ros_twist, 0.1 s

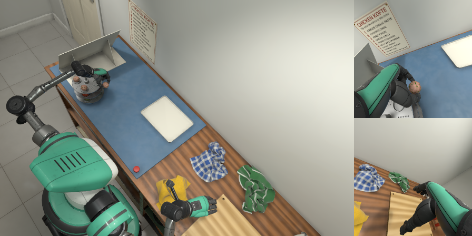R 378 -387 304, 21 -10 -97, 88 -41 24, 96, tips 15 -12 123, 21 106 124, 4 106 125, -13 107 122, -28 104 102. L 458 477 184, 6 -21 -97, -97 -25 -1, 20, tips 15 -22 124, 15 -69 126, 7 -45 63, -10 -43 56, -22 -41 51. Base. Camera 67 -382 1354, 42 31 -85, 74 -66 13

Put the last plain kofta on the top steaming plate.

right_twist: {linear: {x: 0.000, y: 0.000, z: 0.000}, angular: {x: 0.00, y: 0.00, z: 0.00}}
right_gripper: {position: 0.096}
right_thumb: {thumb_x: 0.000, thumb_y: 0.000, thumb_z: 0.000}
right_index: {index_x: 0.000, index_y: 0.000, index_z: 0.000}
right_middle: {middle_x: 0.000, middle_y: 0.000, middle_z: 0.000}
right_ring: {ring_x: 0.000, ring_y: 0.000, ring_z: 0.000}
right_little: {little_x: 0.000, little_y: 0.000, little_z: 0.000}
left_twist: {linear: {x: -0.066, y: 0.181, z: 0.026}, angular: {x: -0.03, y: -0.03, z: -0.20}}
left_gripper: {position: 0.005}
left_thumb: {thumb_x: 0.000, thumb_y: 0.000, thumb_z: 0.000}
left_index: {index_x: 0.000, index_y: 0.000, index_z: 0.000}
left_middle: {middle_x: 0.000, middle_y: 0.000, middle_z: 0.000}
left_ring: {ring_x: 0.000, ring_y: 0.000, ring_z: 0.000}
left_little: {little_x: 0.000, little_y: 0.000, little_z: 0.000}
cmd_vel: {linear: {x: 0.000, y: 0.000}, angular: {z: 0.00}}
